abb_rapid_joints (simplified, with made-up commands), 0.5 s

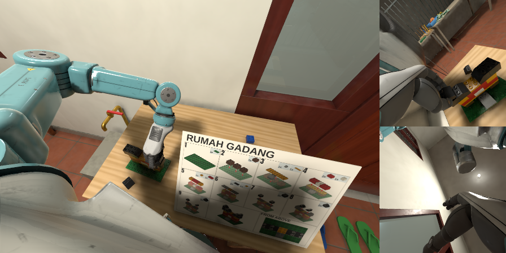R joints -11 15 23 140 -30 40 30, 377 -242 430, 90 21 38, -43 54 72, 96, tips 15 -12 123, 21 106 124, 4 106 125. L joints 86 56 -99 116 109 -90 -113, 303 247 120, 0 0 -100, 99 15 0, 26, tips 15 -27 124, 21 -68 125, 4 -68 125. Torso joints 280. Base. Head 29 52. Camera 145 36 587, 55 30 -78, 48 -88 0
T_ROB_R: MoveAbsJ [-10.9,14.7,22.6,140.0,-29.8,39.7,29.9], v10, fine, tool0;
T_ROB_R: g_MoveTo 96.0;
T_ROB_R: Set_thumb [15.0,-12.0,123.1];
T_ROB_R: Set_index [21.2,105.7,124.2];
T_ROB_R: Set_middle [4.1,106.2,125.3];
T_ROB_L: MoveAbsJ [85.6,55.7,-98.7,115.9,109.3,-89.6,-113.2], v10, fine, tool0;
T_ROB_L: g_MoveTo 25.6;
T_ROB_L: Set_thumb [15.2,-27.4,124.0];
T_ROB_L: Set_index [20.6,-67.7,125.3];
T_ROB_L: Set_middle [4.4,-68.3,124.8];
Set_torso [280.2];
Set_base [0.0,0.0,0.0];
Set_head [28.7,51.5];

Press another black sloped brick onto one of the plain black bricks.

T_ROB_R: Set_thumb [15.0,-11.9,123.1];
T_ROB_R: Set_index [21.2,105.6,124.3];
T_ROB_R: Set_middle [4.0,106.1,125.3];
T_ROB_L: MoveAbsJ [85.2,55.2,-98.9,115.6,108.7,-89.7,-113.9], v10, fine, tool0;
T_ROB_L: g_MoveTo 10.8;
T_ROB_L: Set_thumb [18.4,-54.0,114.1];
T_ROB_L: Set_index [20.0,-48.8,119.4];
T_ROB_L: Set_middle [4.9,-59.5,121.9];
Set_base [-0.1,0.2,0.0];
